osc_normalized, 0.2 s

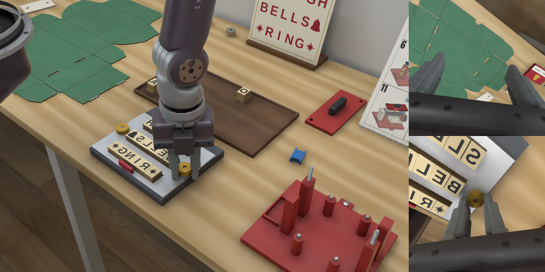R 234 -360 835, 0 1 -100, 37 -93 -1, 23. L 459 198 1052, 0 0 -100, 0 100 0, 94. Base. Camera -277 -563 1396, 71 23 -66, 30 -95 -1

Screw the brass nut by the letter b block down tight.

[0.008, -0.014, -0.001, -0.001, 0.001, 0.305, 0.18, 0.000, 0.000, 0.000, 0.000, 0.000, 0.000, -1.00, 0.000, 0.000, 0.000]
